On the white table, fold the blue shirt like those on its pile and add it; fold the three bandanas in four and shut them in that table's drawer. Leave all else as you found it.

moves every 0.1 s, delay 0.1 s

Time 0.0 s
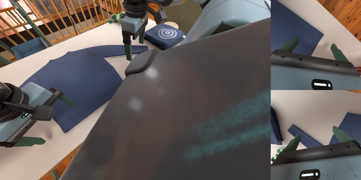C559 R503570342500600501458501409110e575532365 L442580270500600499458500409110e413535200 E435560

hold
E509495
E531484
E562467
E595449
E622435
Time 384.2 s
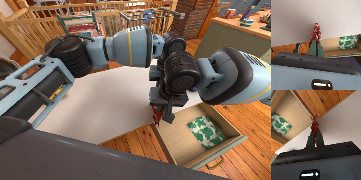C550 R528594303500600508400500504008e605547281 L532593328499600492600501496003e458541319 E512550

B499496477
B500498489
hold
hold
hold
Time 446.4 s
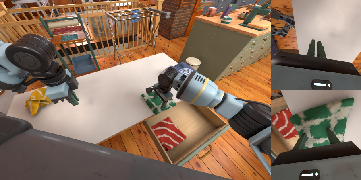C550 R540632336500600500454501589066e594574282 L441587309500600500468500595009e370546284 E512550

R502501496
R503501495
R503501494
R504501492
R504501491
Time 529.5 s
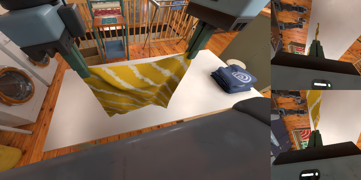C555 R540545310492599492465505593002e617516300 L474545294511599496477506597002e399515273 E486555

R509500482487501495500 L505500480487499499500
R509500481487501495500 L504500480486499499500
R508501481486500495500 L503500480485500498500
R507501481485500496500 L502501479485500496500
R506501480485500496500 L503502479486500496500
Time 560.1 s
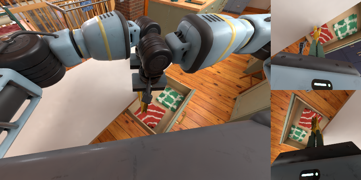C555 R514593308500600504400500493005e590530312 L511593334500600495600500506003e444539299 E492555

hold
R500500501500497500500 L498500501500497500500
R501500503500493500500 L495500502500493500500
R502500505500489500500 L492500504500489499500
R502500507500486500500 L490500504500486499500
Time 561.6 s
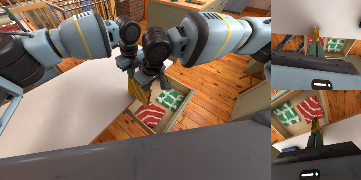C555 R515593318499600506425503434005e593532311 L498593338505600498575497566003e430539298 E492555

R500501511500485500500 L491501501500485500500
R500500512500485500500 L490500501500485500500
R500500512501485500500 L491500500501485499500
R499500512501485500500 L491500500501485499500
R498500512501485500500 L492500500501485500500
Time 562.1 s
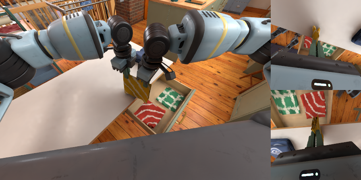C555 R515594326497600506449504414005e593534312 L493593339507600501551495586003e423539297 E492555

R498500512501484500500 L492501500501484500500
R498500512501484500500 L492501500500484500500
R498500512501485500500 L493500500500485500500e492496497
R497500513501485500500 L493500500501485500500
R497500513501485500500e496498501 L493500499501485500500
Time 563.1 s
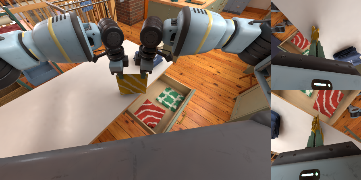C555 R512594340494600506505507400005e589536313 L485594338505600507494493600003e416538295 E492555

R494500513501485501500 L496500499501485500500
R494500513501485501500 L496500500501485500500e498495499
R494500513501485501500 L497500500501485500500
R493500513501485500500 L497500499501484500500
R493500513501485500500e490499502 L497500499501484500500
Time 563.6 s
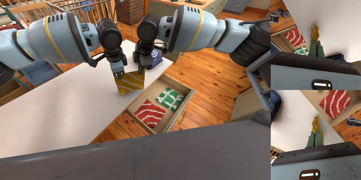C555 R508594347491599505533508406005e584538315 L484594338503599510465492593003e414536294 E492555

R492500513501485501500e490499502 L497500500501485500500
R492500513501485501500 L498500500501485501500
R492501512501485501500 L499500500501485501500
R492500512501484501500 L500500501501485500500
R491500512501485500500 L500501501500485500500
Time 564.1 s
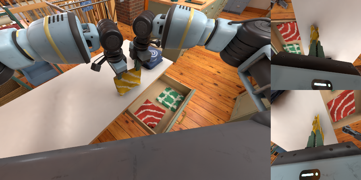C555 R504594353489599503559509420005e578539316 L483594338500599512440490579003e415536294 E492555

R491500511501486500500 L499501501500485500500
R492500509501488501500 L499500500501488500500
R494500507501491501500 L500500500501491501500
hold
L500500500500499500500
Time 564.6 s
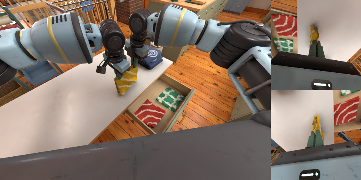C555 R500594358488599502573510433005e573540316 L483594338497599512426489566003e417536295 E492555

hold
hold
L500500500
hold
R503503499502500501500 L502503498501500502500e504497501
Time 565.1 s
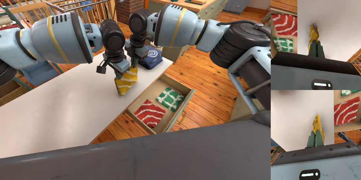C555 R500594358488599502573511432005e573540316 L483594338497599512426490566003e416536295 E492555

R505506496503500503500 L505506495503499503500e507497502
R509510493505500506500 L509510493505499505500e511497503
R512512492507500507500 L511512491507499507500
R514512490506500507500e534505493 L512512489507499508500
R514510489505501507500 L513510488506499507500
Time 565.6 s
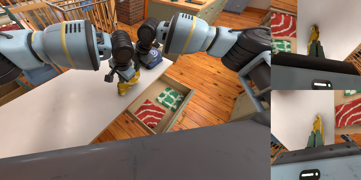C555 R504599354479597511572523434005e584542315 L487598335488597520426477564003e421534296 E492555

R515508488505501505500 L514508488504499505500
R516507487504500504500 L515507487503500504500
R516507487503500504500 L515507487503500504500
R516507487503500503500 L515507487504500504500
R515508487503500503500 L515507487503499503500
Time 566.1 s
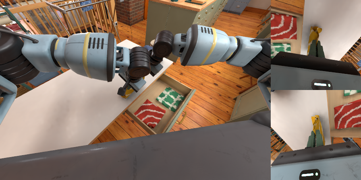C555 R513603347469593519568535436005e602546309 L496603327478593528429465561003e434535298 E492555

R515509488502501503500 L514508488503499503500
R514511489502501502500 L513510488502500503500
R513512489502500502500 L513512488502500502500
R513513489502500502500 L513513489502500502500
R513514490502500502500 L512514490502500502500
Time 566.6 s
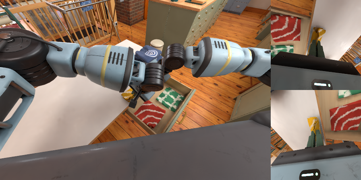C555 R520609341465591523566541437005e611549304 L503608321474591532430459559003e442537299 E492555

R512515491502500502500 L511515490502500502500e518505499
R511516492 L510516491
R510517492501500501500 L510516492501500501500
R509518493501501501500 L508518493501499501500
R508518494501501502500 L508518493501500501500
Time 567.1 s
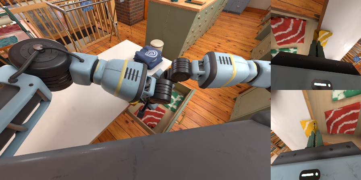C555 R527619336463589526565545438005e619555297 L509619316471589535431455557003e452544299 E492555

R507519494501500501500 L507518494501500501500
R505516496 L505516495501500501500
R504512498501500501500 L503511497
R502506499 L501507498
R501502499
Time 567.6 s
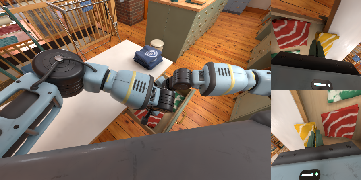C555 R529626334461588527564547439005e621558295 L512626314470588536432454557003e456548298 E492555

L500500500
hold
hold
R501503500 L501503499
R502507499 L501507499
R503512498499500499500 L502511498
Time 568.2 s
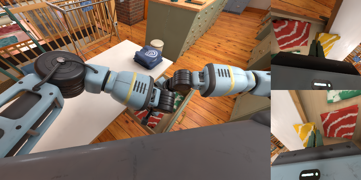C555 R529628333461588527564547439005e622559294 L512628314470588536432454557003e457550298 E492555

R503516497 L504515497
R503517497 L504517496
R504517497499500499500e499503501 L504517497
R504517496 L504517497e502520497
R504517497 L504517497499500499500e501520497
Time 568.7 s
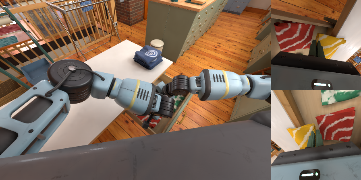C555 R531637331462589525564545438005e621562294 L514636312470588535432454557003e460557296 E492555

R503518497499500499500 L504517497
R503519497498500498500 L503518497498500498500
R504517497498500497500 L503518497498500497500e497517497
R505516497498500497500 L504516497498501497500e495522496
R506513495496500496500 L507513494497501496500e496519496
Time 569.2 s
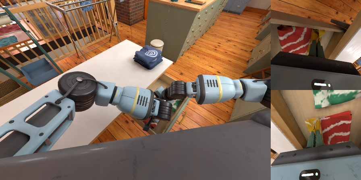C555 R533646329466591523566541437005e620565294 L516645310473591532430458559003e459566294 E492555

R509511492495500495500 L509511492495500495500e497512497
R511509491495499494500 L511510490494500494500e498508497
R513509490494499494500 L512509489494501494500
R512508490494500494500 L513508489495501494500
R513509489495500494500 L513509490495500494500
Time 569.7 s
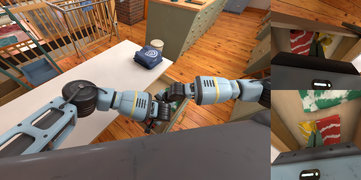C555 R539652325475596513570527434005e619565295 L522651305483596523428472563003e459572293 E492555

R512509490495499494500 L512509490494500494500
R511509490494499494500 L511509490495501494500
R508507493496499495500 L509508492496501495500
R506506495497500496500 L506506495497500496500
R504504497 L503503497
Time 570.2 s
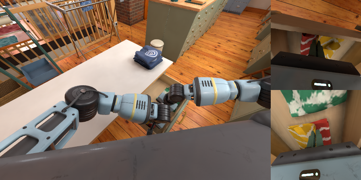C555 R545656320485599504573514433005e618566295 L527655301493599515426484565003e458576291 E492555

L501501499499500499500
hold
L500500500
hold
hold
R499495501 L498495501501500501500
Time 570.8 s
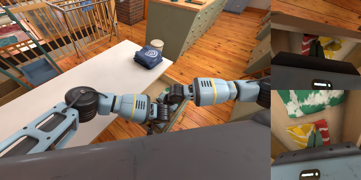C555 R545656320485599504573514433005e618566295 L528656300494599515426486565003e458577291 E492555

R497489502501500502500 L496490503
R494483505503500503500 L494484505502499502500
R492480506503500503500 L492480506503499503500
R490479508503500503500 L490479508503499503500e496483507
R489480509502500503500 L489480509502500503500
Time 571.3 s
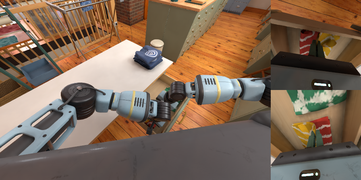C555 R542648322481598508572519433005e619563295 L525648303490598518426481564003e456571294 E492555

R488481510502500502500 L488481510501500503500
R487482511 L487482511501500502500
R486484512501500501500 L486484512
R485485513e489492511 L485486512
R484487513499500500500 L484487513
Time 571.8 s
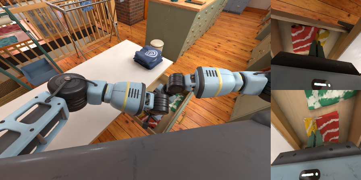C555 R535639328478597510571523434005e616559299 L518638309487597520427477564003e449564296 E492555

R484489513499500499500 L484489513499499499500
R487491512499500498500 L487491512499500498500
R491494508 L490495508499500499500
R495497504 L495498504
L499499501
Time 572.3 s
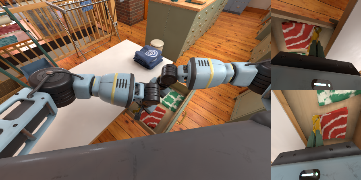C555 R528633334480598509572521434005e609557304 L511633314489598519426479564003e442561297 E492555

R500500500
hold
hold
hold
R503502498 L503502498
R506505495501500501500 L506505495501500501500
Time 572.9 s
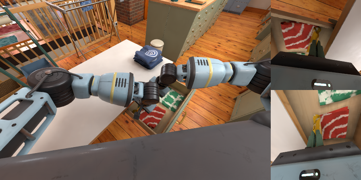C555 R529634333480598509572521434005e609557304 L511633314489598519426479564003e443562297 E492555

R509508493502500502500 L509508493502500502500
R511509491502500503500 L511509491502500502500
R511510490502500503500 L511510491502500502500e517503498
R511511491502500503500 L511510491502500502500
R511512491501500501500 L511511491
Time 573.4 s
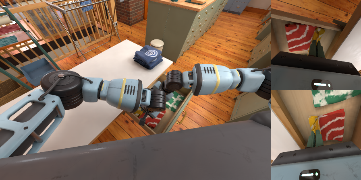C555 R533638329476596512571526435005e615559300 L516638310485596522427474563003e449564297 E492555

R511513491 L510512491500500499500
R509512492499500499500 L510513491
R510513492499500498500 L510513492499500499500
R510514492498500498500 L510514491498500498500
R510514492498500498500 L509514492498500497500
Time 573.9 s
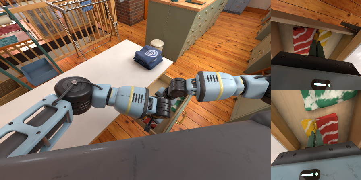C555 R539646324477597511571524434005e619562295 L522646305487597521427476564003e456569294 E492555

R509514493498500497500 L509514492498500497500
R508514493497500497500 L509514493497501497500
R508515493497500496500 L508515493496501496500
R508515493497500496500 L507515494497500496500
R505512495497499497500 L505512495498500497500
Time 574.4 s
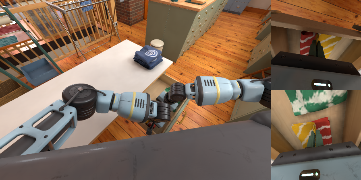C555 R544654320483598506573516433005e619565295 L527654301493598516426484565003e457576291 E492555

R504509497498499498495e496500503 L504508497498500498500
L502505498
R500501500
hold
hold
hold
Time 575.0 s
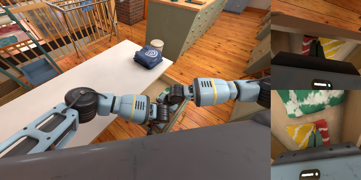C555 R545657319485599504574514434003e618566295 L528656300495599514426487565003e457578291 E492555

hold
R501500500500500500517 L500500500500500500517
L501500500
R502500499499501499500 L502500499499500499500
R502500498 L502500498
R502500498499500499500 L502500498499500499500
R502501498499500499500 L502500498
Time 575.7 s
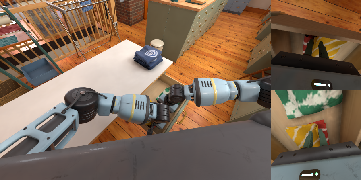C555 R546657319486599503573512433020e618565295 L528656300496599513425488566020e457578290 E492555

R502501499499500499500 L502500499499500499500
R501500499499500499500
hold
hold
hold
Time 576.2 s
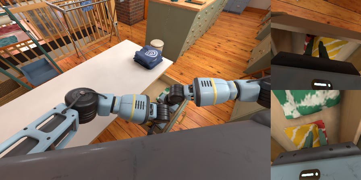C555 R547657318488599502573510433020e618565296 L529656299497599512425489566020e457578290 E492555

R503498498499500498500 L503499497499501498500e500497501
R505496495497499496500 L506497494497501496500
R508494492496499496500 L509493492496500496500
R511491490496499496500 L511491490496500496500
R509487493497500497500 L508488493497501497500
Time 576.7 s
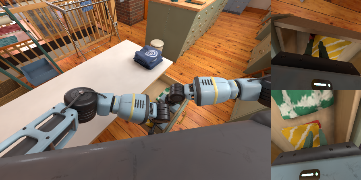C555 R550654315493600497575503433020e619563295 L533654296503600507425497567020e457578291 E492555

R504486497498500498500 L503486497498500498500
R501484499 L501483500
R499482500 L500481500
R500481500 L499482500
R500482501 L499482501
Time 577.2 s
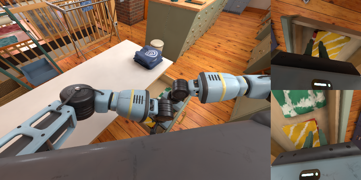C555 R551645315495600495575500433020e621559295 L534644295505600505425500567020e455574293 E492555

R499482502 L498482501
R498483502 L497483501e496488505
R498482503 L496483502
R498483503 L497483501
R498486503 L498486501
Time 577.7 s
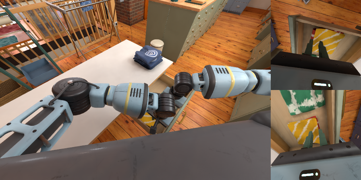C555 R550635316495600495574500433020e622555295 L532635296505600505425500567020e453568295 E492555

R498491502 L498490501
R499495501
hold
L500500500
hold
R501500500 L499499500500501500500
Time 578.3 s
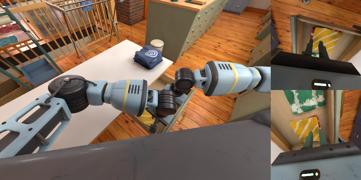C555 R550632317495600495574500433020e622554295 L532632296504600505425500567020e452567295 E492555

R504497500500503500500e505495497 L493494501500502500500
R507492501501507501500e508492494 L487489502500503500500
R510487502502511502500 L479482502500505500500
R513484501503513503500 L473478501500506501500
R515484501504514503500 L470476501500507501500
